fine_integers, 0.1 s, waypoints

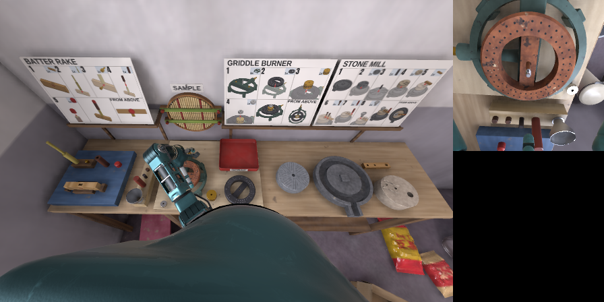R 408 327 957, 0 0 -100, -98 19 0, 148, tips 0 -108 135, 95 55 137, -94 55 138. Base. Camera 98 18 1694, 53 14 -84, 26 -97 0
40820,32696,95729,19922,-24250,-31,14780,0,-10829,13536,9456,5459,13746,-9448,5455,13768,0,0,0

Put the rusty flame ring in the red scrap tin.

40820,32700,95530,19922,-24250,-30,14780,0,-10823,13564,9516,5427,13720,-9508,5422,13741,-9,0,11
